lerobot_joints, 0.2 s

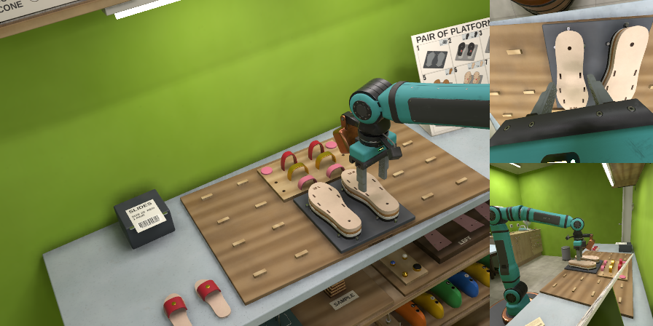R joints 1 -7 111 0 75 10, 579 -6 916, 0 -1 -100, 18 98 -1, 60. Camera 15 870 1746, 62 -53 -58, -71 -69 -13
{"j1.pos": 0.5, "j2.pos": -6.8, "j3.pos": 111.4, "j4.pos": -0.4, "j5.pos": 75.2, "j6.pos": 9.9, "grip.pos": 54}

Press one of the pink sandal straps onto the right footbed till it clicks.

{"j1.pos": 2.2, "j2.pos": -1.7, "j3.pos": 105.0, "j4.pos": -0.3, "j5.pos": 76.4, "j6.pos": -21.6, "grip.pos": 32}
